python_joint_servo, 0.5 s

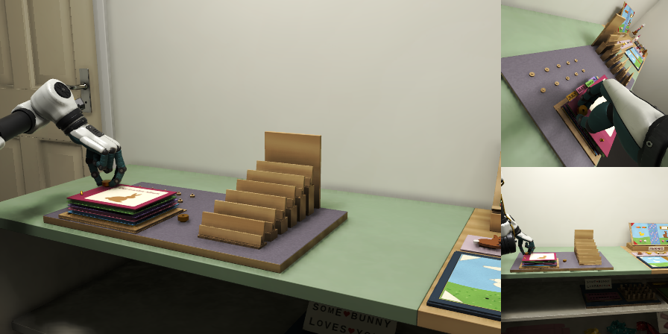R joints 0 8 98 -28 -92 81, 372 -379 78, 1 1 -100, 13 -99 0, 16, tips 15 31 124, 24 61 125, 6 63 125, -10 43 56, -22 42 51. Torso joints 432. Base. Camera -793 -989 400, 95 21 -23, 21 -98 -1
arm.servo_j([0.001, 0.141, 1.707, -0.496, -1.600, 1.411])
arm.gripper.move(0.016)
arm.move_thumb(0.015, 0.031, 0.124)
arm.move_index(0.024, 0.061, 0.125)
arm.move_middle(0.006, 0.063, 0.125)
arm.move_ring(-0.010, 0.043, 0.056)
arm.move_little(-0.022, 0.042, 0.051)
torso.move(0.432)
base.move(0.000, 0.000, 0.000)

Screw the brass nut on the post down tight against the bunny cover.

arm.servo_j([0.180, 0.120, 1.500, -0.505, -1.889, 1.830])
arm.gripper.move(0.001)
arm.move_thumb(0.015, 0.038, 0.122)
arm.move_index(0.023, 0.057, 0.124)
arm.move_middle(0.006, 0.057, 0.122)
arm.move_little(-0.021, 0.042, 0.051)
